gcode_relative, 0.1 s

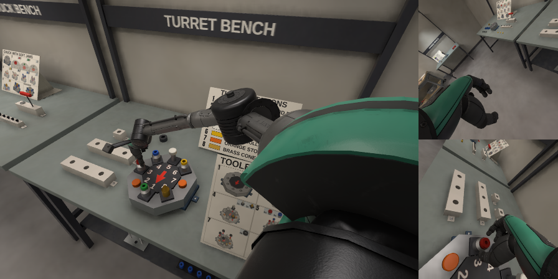R 633 -349 121, 0 -3 -100, 96 -26 1, 24, tips 15 19 125, 15 74 126, 6 43 72, -10 42 63, -22 40 56. L 455 406 448, -1 0 -100, -100 -1 1, 43, tips 15 -17 125, 24 -76 125, 6 -76 125, -10 -41 66, -22 -39 59. Base. Head -51 38. Camera 56 -67 680, 49 -61 -62, -78 -63 0

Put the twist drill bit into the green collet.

T1 G91 G1 X-1.2 Y0.1 Z8.7 A0.0 B0.0 C0.0 S24.5
